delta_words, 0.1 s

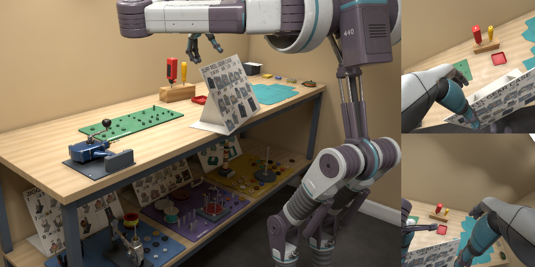R 165 17 1769, 0 100 0, -44 0 90, 119, tips 21 -14 152, 30 130 154, 6 130 155. L 43 281 1650, 43 88 -20, 79 -47 -39, 98, tips 21 1 154, 29 -116 155, 6 -120 154. Base. Camera 584, 1 37 93, 100 -3 0

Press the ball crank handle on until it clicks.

R away 1t500500500 L right 5 down 8 near 2 tipaway 0 close 10t500497499i500507500m500511500 B500500500
